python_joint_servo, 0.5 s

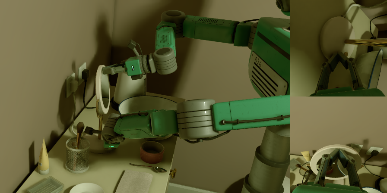R joints 88 31 81 114 13 94 105, 613 -167 312, 92 -21 -32, -24 -97 -9, 0. L joints 77 -4 60 49 -34 -28 24, 587 -126 32, 9 -68 -72, 8 -72 69, 0. Torso joints 402. Camera 601 1027 775, -10 -90 -42, -99 7 11
right.servo_j([1.528, 0.540, 1.416, 1.998, 0.232, 1.633, 1.838])
right.gripper.move(0.000)
left.servo_j([1.342, -0.064, 1.044, 0.853, -0.589, -0.481, 0.419])
left.gripper.move(0.000)
torso.move(0.402)

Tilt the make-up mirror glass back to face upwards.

right.servo_j([1.524, 0.540, 1.413, 1.911, 0.227, 1.555, 1.826])
left.servo_j([1.310, -0.083, 1.041, 0.802, -0.587, -0.522, 0.407])
